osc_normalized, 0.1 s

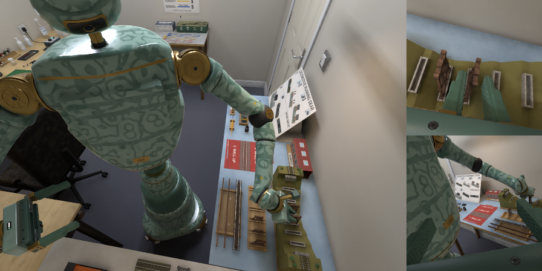R 322 -155 1258, -32 95 -7, 95 31 -5, 110. L 425 532 923, 28 64 -71, 92 -40 0, 22. Base. Camera 580 147 1726, -63 14 -76, 25 97 -3

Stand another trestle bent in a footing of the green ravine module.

[0.000, 0.000, 0.000, 0.000, 0.000, 0.000, -1.00, 0.000, 0.000, 0.000, 0.000, 0.000, 0.000, 0.44, 0.000, 0.000, 0.000]
